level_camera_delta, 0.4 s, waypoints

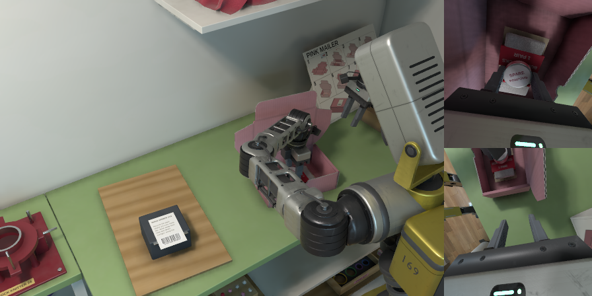R 408 872 1231, -29 95 -12, -39 0 92, 44. L 220 1010 1125, 0 100 0, 36 0 -93, 54. Base. Camera 1060, -1 63 78, 100 2 0

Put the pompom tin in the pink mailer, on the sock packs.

R500500500 L499501499501500500514 B500500500
